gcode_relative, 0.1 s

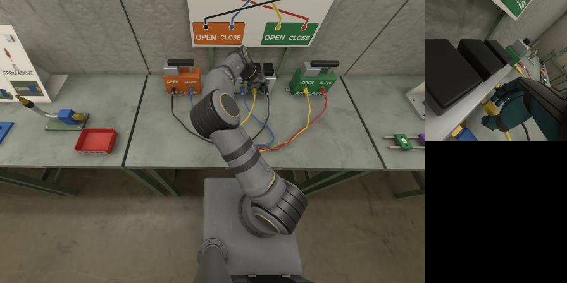R 562 -29 58, 8 3 -100, 13 -99 -2, 29, tips 13 18 105, 18 60 105, 4 60 105. Base. Head 0 62. Camera 4 159 618, 47 0 -88, 0 -100 0

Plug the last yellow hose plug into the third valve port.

G91 G1 X-6.1 Y-0.1 Z13.2 A0.0 B0.0 C0.0 S29.3
